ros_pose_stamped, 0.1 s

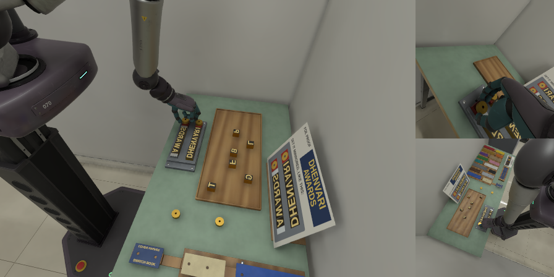R 333 295 51, 1 0 -100, 89 46 0, 32, tips 15 23 124, 24 70 125, 6 70 126, -10 40 66, -21 40 59. Base. Camera 546 -294 610, -14 67 -73, 98 22 1
pose: {position: {x: 0.3328, y: 0.2949, z: 0.0511}, orientation: {x: 0.520, y: 0.854, z: -0.001, w: 0.003}}
gripper: {position: 0.0317}
thumb: {thumb_x: 0.0149, thumb_y: 0.0232, thumb_z: 0.1242}
index: {index_x: 0.0239, index_y: 0.0695, index_z: 0.1251}
middle: {middle_x: 0.0062, middle_y: 0.0702, middle_z: 0.1255}
ring: {ring_x: -0.0101, ring_y: 0.0402, ring_z: 0.0656}
little: {little_x: -0.0213, little_y: 0.0396, little_z: 0.0587}
base: {forward: 0.0000, left: 0.0000, turn_left: 0.000}

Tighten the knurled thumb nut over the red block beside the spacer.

pose: {position: {x: 0.3319, y: 0.2944, z: 0.0514}, orientation: {x: 0.252, y: 0.968, z: -0.001, w: -0.001}}
gripper: {position: 0.0322}
thumb: {thumb_x: 0.0151, thumb_y: 0.0233, thumb_z: 0.1242}
middle: {middle_x: 0.0062, middle_y: 0.0711, middle_z: 0.1257}
ring: {ring_x: -0.0102, ring_y: 0.0401, ring_z: 0.0654}
little: {little_x: -0.0214, little_y: 0.0396, little_z: 0.0593}
base: {forward: 0.0001, left: 0.0000, turn_left: 0.000}
